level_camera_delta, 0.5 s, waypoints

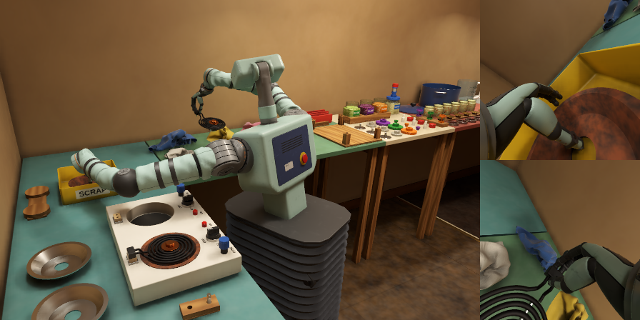R -205 448 1765, 0 100 0, -77 0 64, 13, tips 12 27 104, 20 52 105, 5 53 105. L -620 631 1360, -15 94 31, 43 34 -84, 72, tips 13 6 104, 21 -82 105, 6 -75 105. Base. Camera 663, 0 37 93, 100 -1 0

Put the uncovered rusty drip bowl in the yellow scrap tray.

R500499500500500499487t504530485i498489497m501492497 L501499499500500500509t500506499i499491499m500486499 B500500500
